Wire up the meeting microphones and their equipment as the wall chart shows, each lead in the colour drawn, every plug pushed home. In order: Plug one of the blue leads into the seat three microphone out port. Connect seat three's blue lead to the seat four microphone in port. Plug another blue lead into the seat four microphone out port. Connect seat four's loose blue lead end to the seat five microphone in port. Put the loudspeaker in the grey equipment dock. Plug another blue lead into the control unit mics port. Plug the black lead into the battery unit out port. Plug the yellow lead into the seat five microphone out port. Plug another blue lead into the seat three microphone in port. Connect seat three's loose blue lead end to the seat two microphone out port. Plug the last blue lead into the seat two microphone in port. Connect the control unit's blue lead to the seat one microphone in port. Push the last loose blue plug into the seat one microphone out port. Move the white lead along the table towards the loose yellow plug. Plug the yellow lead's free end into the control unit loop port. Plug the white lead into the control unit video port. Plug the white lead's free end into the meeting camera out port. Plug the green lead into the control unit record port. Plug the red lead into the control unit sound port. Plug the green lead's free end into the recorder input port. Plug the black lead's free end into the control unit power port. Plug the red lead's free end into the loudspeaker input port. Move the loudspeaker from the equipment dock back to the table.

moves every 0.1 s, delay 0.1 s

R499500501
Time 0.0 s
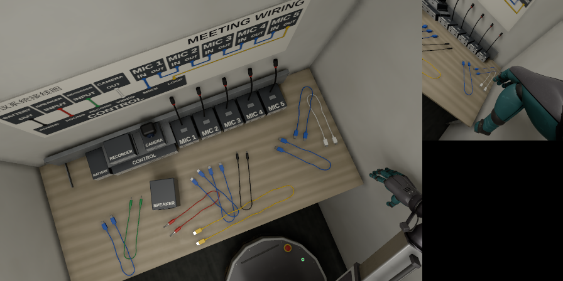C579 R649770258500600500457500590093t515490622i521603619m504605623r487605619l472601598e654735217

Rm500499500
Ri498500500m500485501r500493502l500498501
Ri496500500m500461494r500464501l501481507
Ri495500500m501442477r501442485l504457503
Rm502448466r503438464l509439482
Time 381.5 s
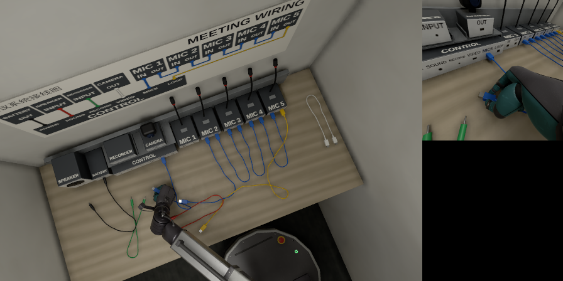C579 R438847254453587512552516584000t514535621i517561622m507532576r492529569l484530560e470792211

Rt505531485i505468486m500500496r500500496l500500498
Rr500500496l501499504
hold
Rl501500505
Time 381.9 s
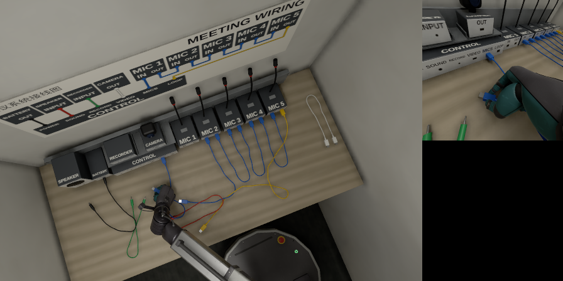C579 R438847254453587512552516584000t513535622i517561622m507532572r492528566l484530559e470792211

Rt507531484l501500505
hold
hold
hold
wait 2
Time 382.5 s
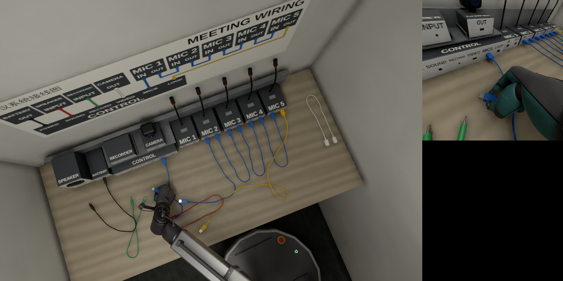C579 R438847254453587512552516584000t512535622i517560622m507532572r493528567l483529562e470792211

hold
R500496501503500498500
R500492500505500496500
R500491499507500495500
R500491499508500495500
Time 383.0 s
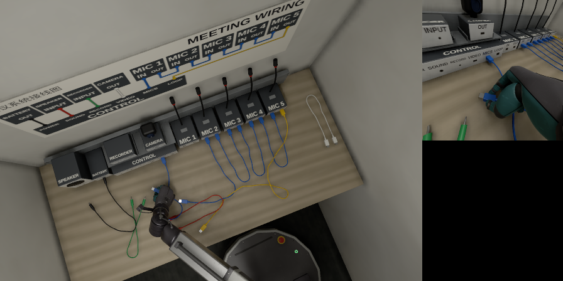C579 R438844254457588518552508585000t512535622i517560622m507532572r493528567l483529562e468791208

hold
hold
R500500501
hold
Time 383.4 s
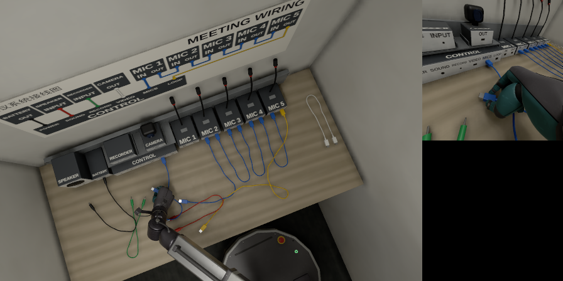C579 R438843254459589522552503585000t512535622i517560622m507532572r493528567l483529562e467791206

hold
hold
hold
R502489502
R504477503500501500500
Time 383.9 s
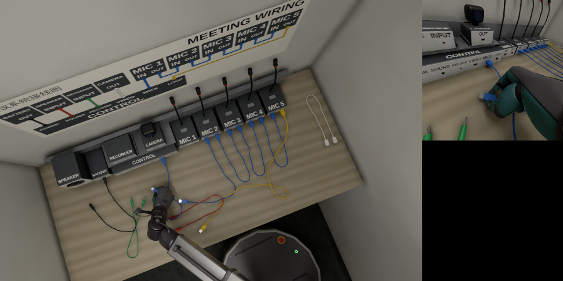C579 R438843254459588522552503585000t512535622i517560622m507532572r493528567l483529562e467791206

R510467505500502500500
R516461508500503500500
R524457512500506500500
R531458515500509500500
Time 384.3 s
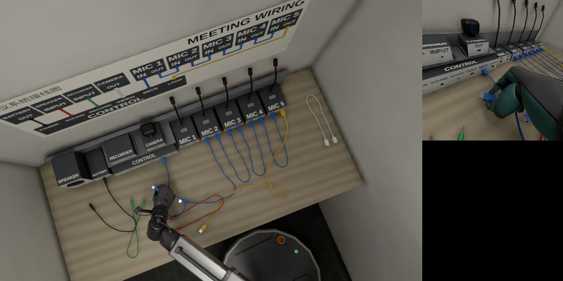C579 R443828257460588523555503583000t512535622i517560622m507532572r493528567l483529562e472776208

R539466518500511500500
R546473519500511500500
R550482519500511500500
R552487520500511499500
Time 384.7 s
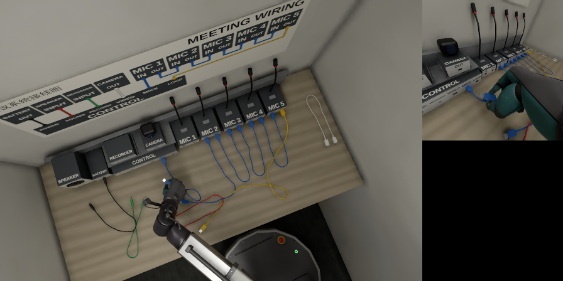C579 R459815264463588529567504574000t512535622i517560622m507532572r493528567l483529562e484766213

R552492520500511499500
R552496521500511500500
R551504521500511500500
R550512522499511499500
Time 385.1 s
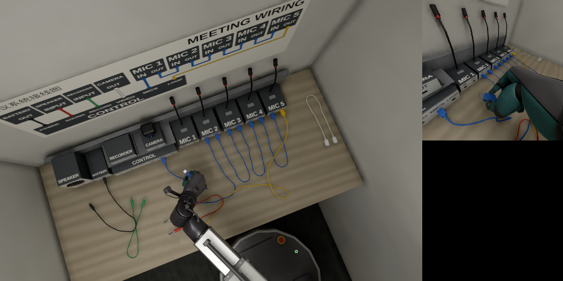C579 R481812273468588534578504563000t512535622i517560622m507532572r493528567l483529562e497764220

R549521522499511499500
R545527522500511500500
R536534518500511500500
R523539514500511500500
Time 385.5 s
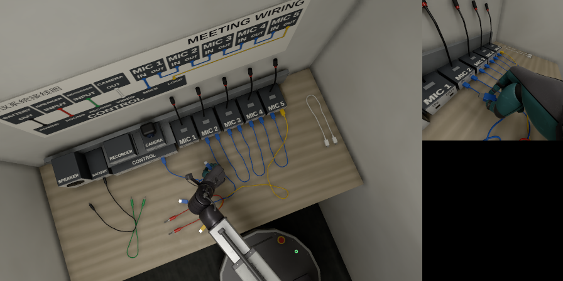C579 R500821282473589538586505550000t512535622i517560622m507532572r493528567l483529562e508773229

R494536507500511499500
R466527502500511499500
R448515500499511500500
R444509502499511500500
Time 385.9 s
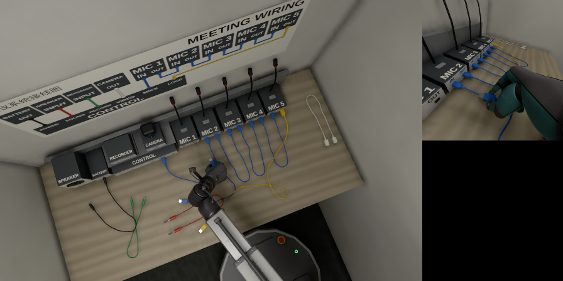C579 R495834284480589542593504536000t512535622i517560622m507532572r493528567l483529562e493784234

R450511508499510500500
R458516514500508501500
R472516520500505501500
R482512523
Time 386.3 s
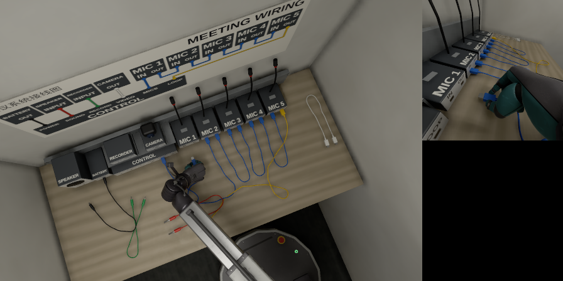C579 R477839287485589543597504524000t512535622i517560622m507532572r493528567l483529562e476787239

R491507521
R495504515
R498502508
R500501503
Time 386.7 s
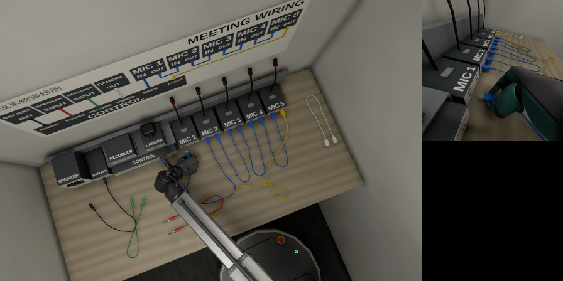C579 R472843295486589543597505522000t512535622i517560622m507532572r493528567l483529562e470791247

hold
hold
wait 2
R500500502
R499499503
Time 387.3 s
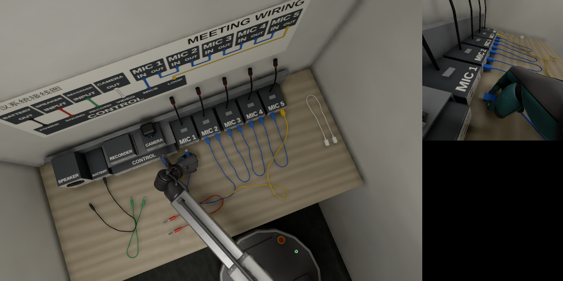C579 R471843295486589543597505522000t512535622i517560622m507532572r493528567l483529562e470791248

R498499505
R498499505500501500500
R498500505
R499500505
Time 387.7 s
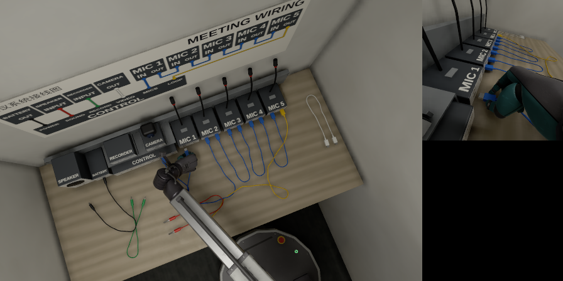C579 R470843297486589544597505522000t512535622i517560622m507532572r493528567l483529562e469791249

R499500505
R499499504
R500499504
R500500504
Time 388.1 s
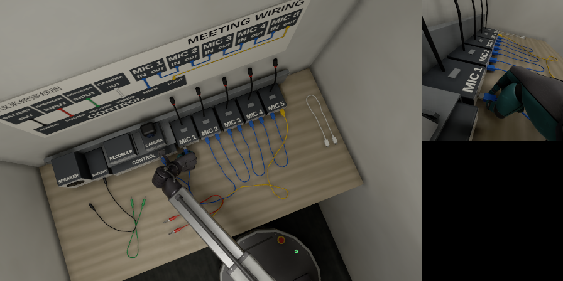C579 R469843298486589544598505521000t512535622i517560622m507532572r493528567l483529562e468791251

R500500504
R500500503
R500500503
R499500503500501500500
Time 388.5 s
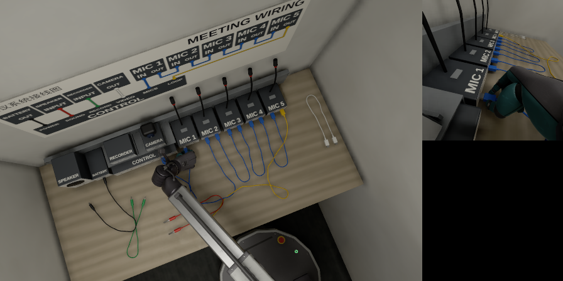C579 R469843299486589544598505521000t512535622i517560622m507532572r493528567l483529562e467791252

R499500505500502500500
R499500506500503500500
R498500507500503500500
R498500507500503501500
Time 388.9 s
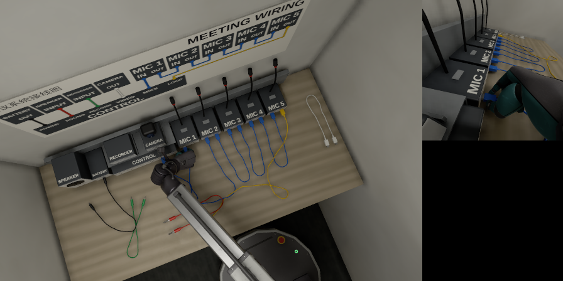C579 R469843301488589544598504518000t511536621i516561622m507532572r493528567l483529562e466792255

R498501508500503501500
R498501509500502500500
R498500509
R498500509
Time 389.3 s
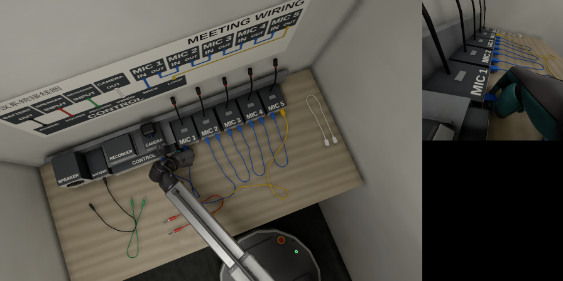C579 R468843302489589544599505515000t510536621i516561622m507532572r493528567l483529562e464792257

R498500508
hold
hold
Rt506516494i503483495r500500499l500500501
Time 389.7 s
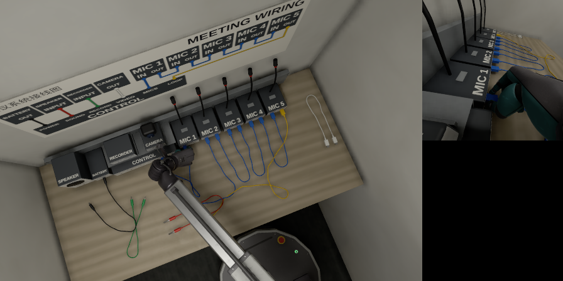C579 R468843303489589544599505514000t508537620i516561622m507532572r493528567l483529562e464792258

R498501504t501500500i500501500r500500499l500500499
R499501503500500500500t501499500r499500500l501500500
Rr499500500l501500500
R499501502t502498500i500499500r500500501
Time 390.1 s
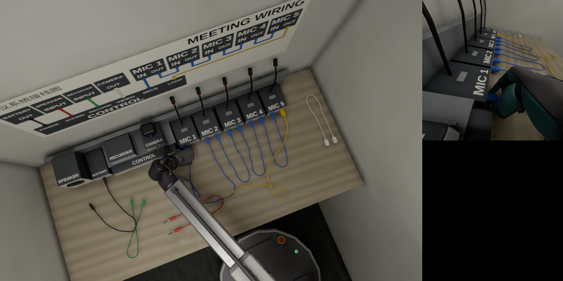C579 R468843304489589544599505515000t505537620i516564622m507532572r492528567l482528562e464792258

R499500501t502497500i500499500r501500500
R501495497t503493500i499503500m500500501r500500501l500500501
R502489494t507486501i499507500m500502505r499501505l501501503
R502483492t509484502i499509500m500501506r499501506l500503505
R501483493t511486502i500505500m500500507l501502504
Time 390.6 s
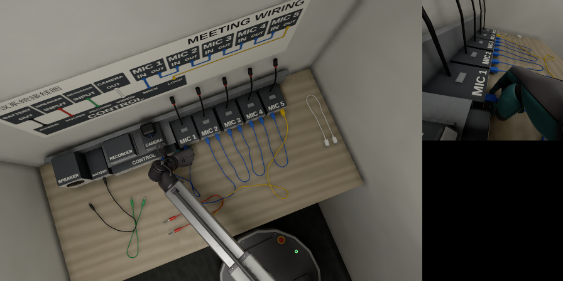C579 R468840302489589544599505515005t509530620i515569623m507533575r492529570l482529564e465788255

R500488496t510490501i500500501m499502509r499501503l501501503
Rt508493501r499501503l501501502
Rr499501503l500501502
Rt505494502m500501503r500501503l500501502
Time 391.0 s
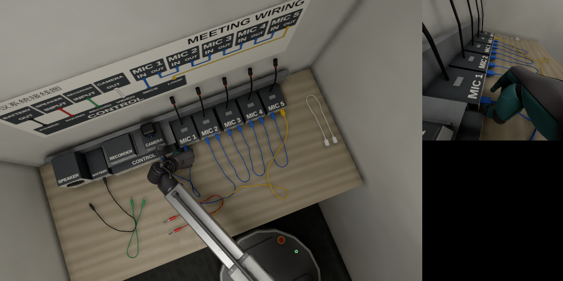C579 R468836300489589544599505515014t516524621i515571623m506535584r492530575l482531568e465785254

R500499500i500499500m500501502r500501502l500501502
R501496490500499500500t504495502m500501502
R502493479500496500500l500501502
R503493473499490500500t500498501
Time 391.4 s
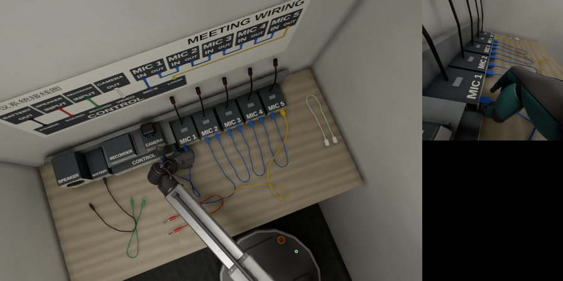C579 R469835297489589544599505516017t520521623i515570623m506536586r491531578l482532569e466784249

R504494473498485500500t496503500
R505496474498481499500t495505499
R505497474499480499500t496505499
R504499474499480499500
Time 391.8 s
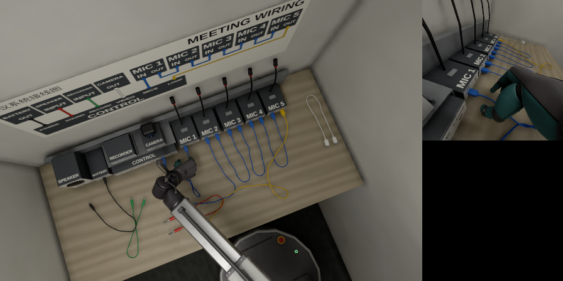C579 R470833286480590539593504538016t516522623i515570623m506536587r491531578l481532570e475782235

R504499475498481499500t499502500
R505500475498481499500
R505500475498481499500
R505500474499480499500
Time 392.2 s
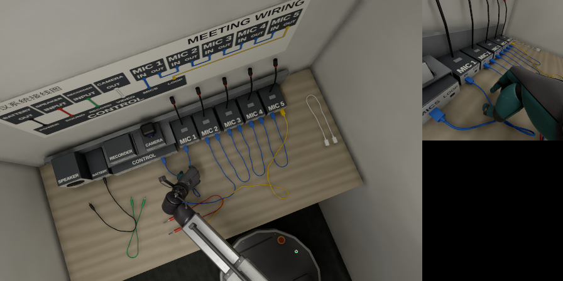C579 R471833274472591530579504562013t515525622i515570623m506536587r491531578l481532570e485780223

R504500475499481499500
R504501475499481499500
R503502475499480499500
R503504475499480499500
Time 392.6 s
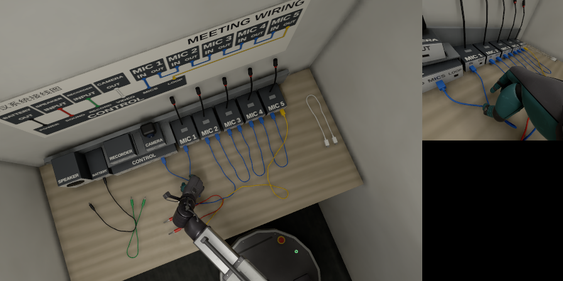C579 R473833263467592520559503581013t515525622i515570623m506536587r491531578l481532570e496780212

R504506476499481499500
R504507477499481499500
R503508477499481498500
R503509477499481498500
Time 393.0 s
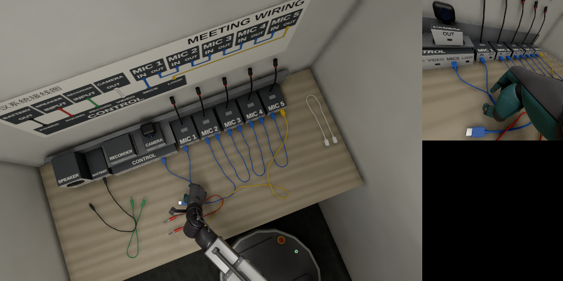C579 R474835254465593511537503593013t515525622i515570623m506536587r491531578l481532570e503781206

R503509478499481499500
R503508481499484499500
R502506486500487499500
R501503493500493500500
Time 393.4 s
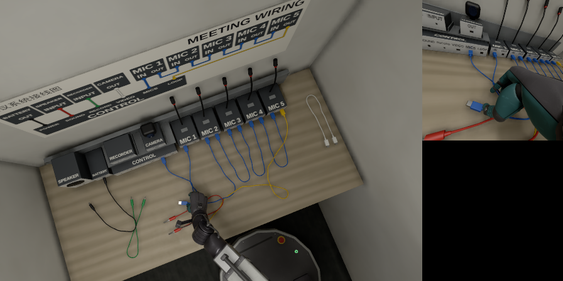C579 R475839243466594501510503600013t515525622i515570623m506536587r491531578l481532570e511783199

hold
hold
hold
R500501501
R498502500
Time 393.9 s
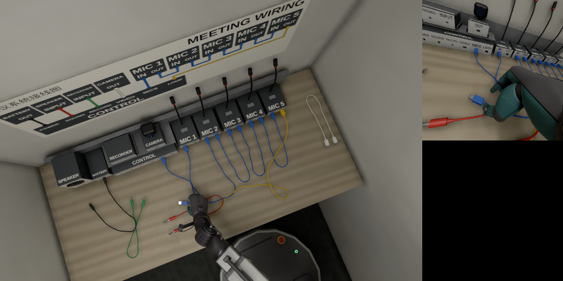C579 R475839242465594499506503600013t515525622i515570623m506536587r491531578l481532570e512784199

R496503500
R496504500
R496504500500499499500
R496503500
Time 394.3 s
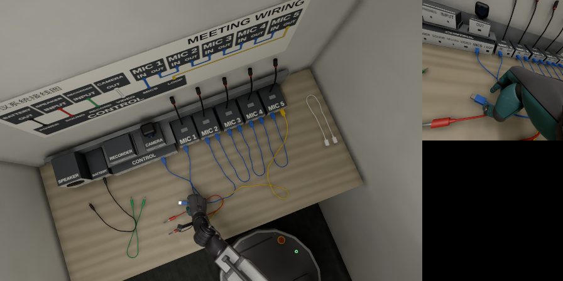C579 R473841241465594499506503600013t515525622i515570623m506536587r491531578l481532570e510785199

R496503500
R496503499
R496503500
R496503500
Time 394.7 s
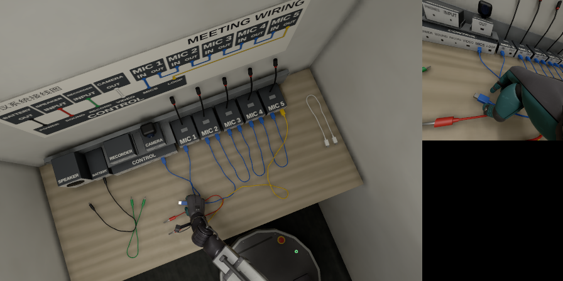C579 R471842240466594499505503600013t515525622i515570623m506536587r491531578l481532570e508786199

R497504500
R497505500
R498505501
R499505501
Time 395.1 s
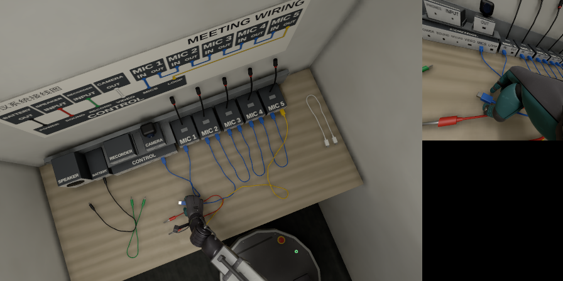C579 R470844240466594499505503600013t515525622i515570623m506536587r491531578l481532570e507788199

R500506501
R500506501
R500505501
R501504501
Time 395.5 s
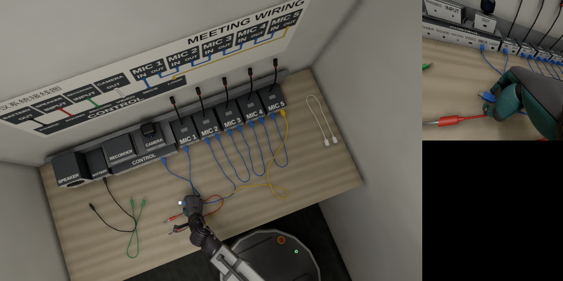C579 R469846240466594499505503600013t515525622i515570623m506536587r491531578l481532570e507789199

R501503501
R501502501
hold
R500502501
Rt499500500
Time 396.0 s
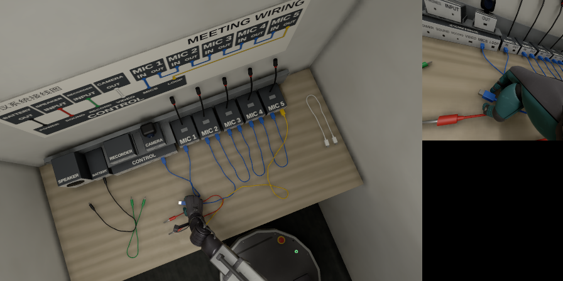C579 R470847240466594499505503600012t516526622i515570623m506536587r491531578l481532570e507790199

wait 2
R500500501t499499500
R500498501
hold
R501498501
hold
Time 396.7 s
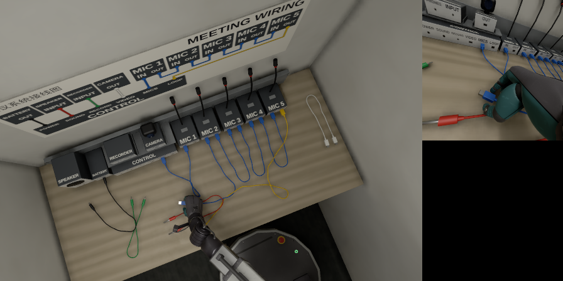C579 R469847240466594499505503600013t515525622i515570623m506536587r491531578l481532570e507790199

hold
Rt500502500i500496500
Rt500505500i501492499
Rt500505500
Rt500505500
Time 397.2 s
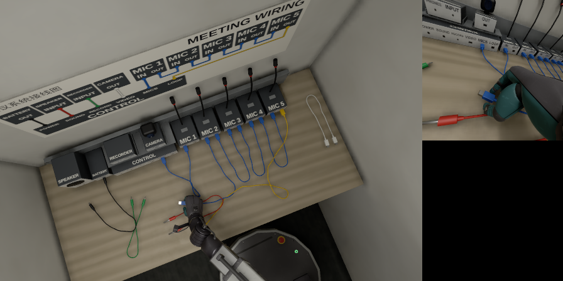C579 R470846240466594499505503600008t515527622i515565623m506536587r491531578l481532570e507789199

Rt500505500i500499500
Rt500504500i500501500
Rt500505500
Rt500501500i500498500
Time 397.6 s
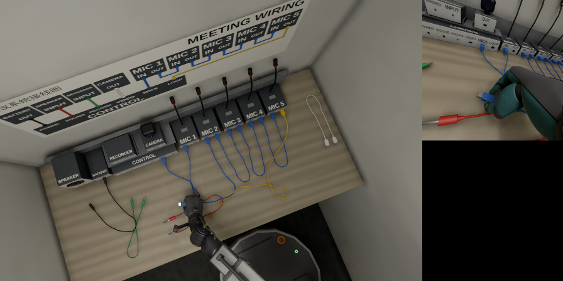C579 R470846240466594499505503600002t515533622i516564622m506536587r491531578l481532570e507789199

Rt500499500i499500500
Rt500506498i500498500m500500499l501500500
Rt502519492i502486496m500499496r500499496l501500497
Rt504529486i505475491m500498496l502499496
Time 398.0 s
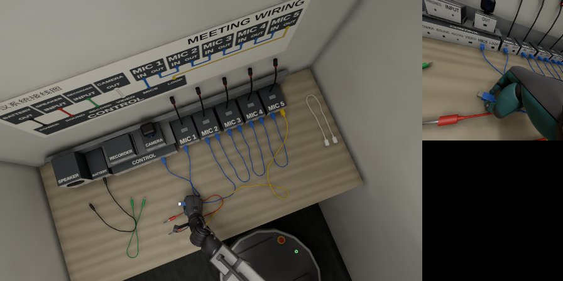C579 R470846240466594499505503600001t515534622i516564622m506536586r491531578l482532570e507789199

Rt504528486i505472489m500498496r500499496
Ri505472489m500498496r500499496l502500496
Rt503526487m500498496r500499496l502500496
Rm500499496r500499496
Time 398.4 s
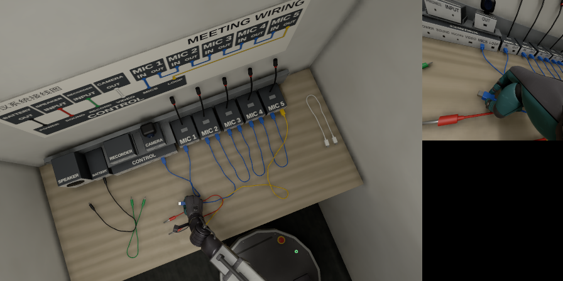C579 R470846240466594499505503600000t515537621i516563622m506534581r492530573l483531565e507789199

Rm500499496r500499496l501499496
Rt504526487i504472489m501499496r500499496l501498501
hold
hold
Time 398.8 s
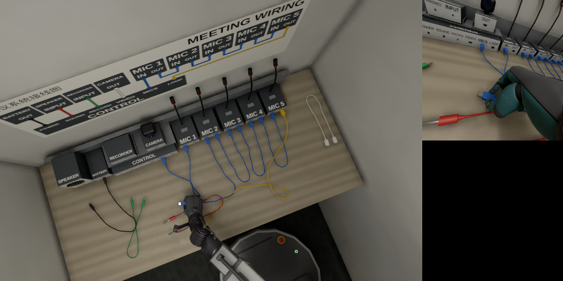C579 R470846240466594499505503600000t515537621i517562622m507532576r492529570l484530562e507789199

Rl501500502
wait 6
R501490501
R503480502499501500500
R509475505500507500500
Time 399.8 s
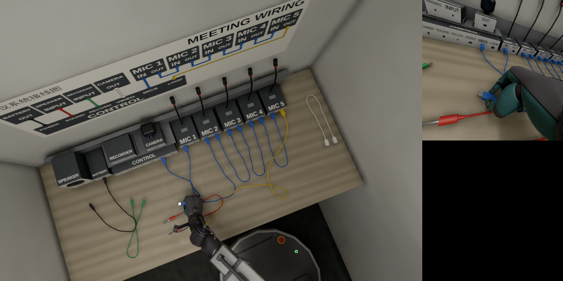C579 R470844240466594499505503600000t515537621i517562622m507532576r492529570l484529562e507786199

R514477508500514500500
R517483514501517500500
R518490521501518499500
R518496524500519499500
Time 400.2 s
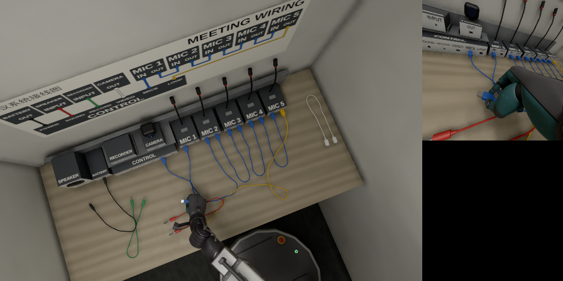C579 R474836243466594505521503598000t515537621i517562622m507532576r492529570l484529562e507781199

R518498526500519499500
R517499526501519499500
R516500526501519499500
R515501526500519499500
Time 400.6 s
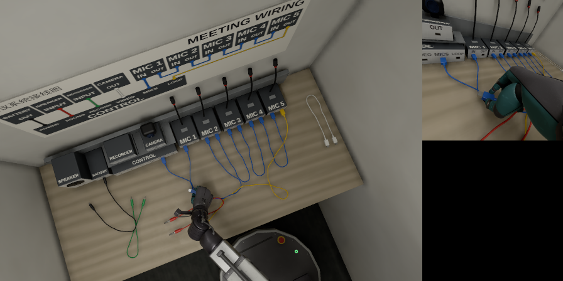C579 R482834255470594515549502587000t515537621i517562622m507532576r492529570l484529562e504780208

R515501527500519499500
R512502528500518499500
R510503530500519499500
R506504530500519499500
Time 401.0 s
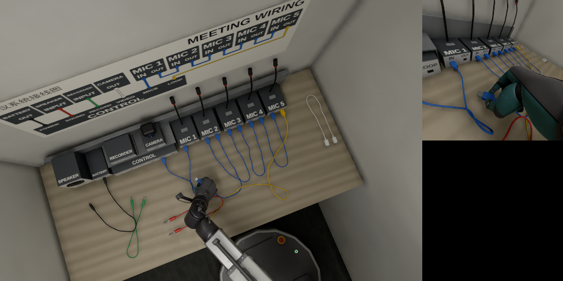C579 R488835265475595521568501573000t515537621i517562622m507532576r492529570l484529562e501781216

R502505530500519498500
R499507530500518498500
R497508531500518499500
R495508531500519499500
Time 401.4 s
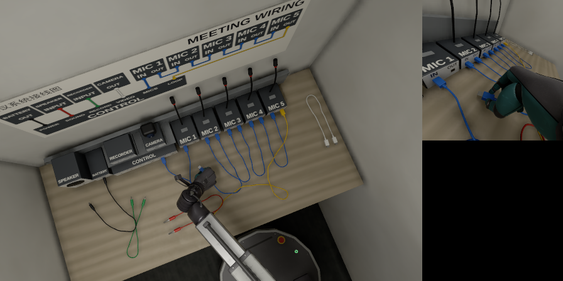C579 R489838279485595527587500549000t515537621i517562622m507532576r492529570l484529562e490784234

R494508530500518499500
R492508528500515499500
R492507526500511500500
R494505521500506500500
